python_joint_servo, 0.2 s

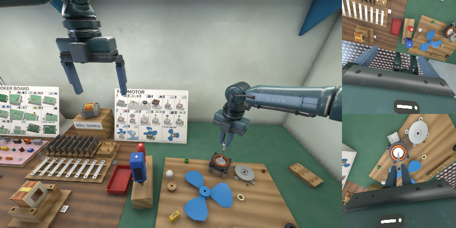R joints 102 31 -112 78 -77 77 83, 546 -188 190, 0 -1 -100, -64 -77 1, 14. L joints 137 36 -116 87 126 -97 44, 459 205 439, 0 0 -100, 0 -100 0, 110. Torso joints 439. Base. Camera 118 5 588, 84 4 -54, 5 -100 0
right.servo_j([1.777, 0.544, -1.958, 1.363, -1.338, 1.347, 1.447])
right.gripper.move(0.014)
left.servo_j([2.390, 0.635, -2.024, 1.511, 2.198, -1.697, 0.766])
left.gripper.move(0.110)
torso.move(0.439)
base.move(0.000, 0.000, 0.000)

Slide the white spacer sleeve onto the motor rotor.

right.servo_j([1.761, 0.543, -1.962, 1.364, -1.349, 1.330, 1.450])
right.gripper.move(0.008)
